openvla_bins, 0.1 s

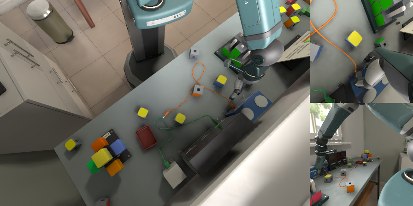R 334 -22 599, -21 81 54, 61 -33 73, 14, tips 17 27 106, 17 68 108, 6 44 74. Camera 639, -2 -26 -97

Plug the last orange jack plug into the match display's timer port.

128 128 128 128 128 128 37 128 128 128 128 128 128 128 128 128
